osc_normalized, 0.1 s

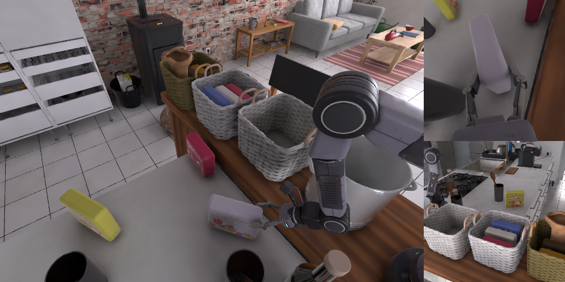R 407 -124 1045, 77 -19 -61, -23 -97 0, 51. Camera 479 195 1624, 14 -71 -69, -98 -18 -1

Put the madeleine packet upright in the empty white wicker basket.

[0.000, 0.000, 0.000, 0.000, 0.000, 0.000, 0.19]
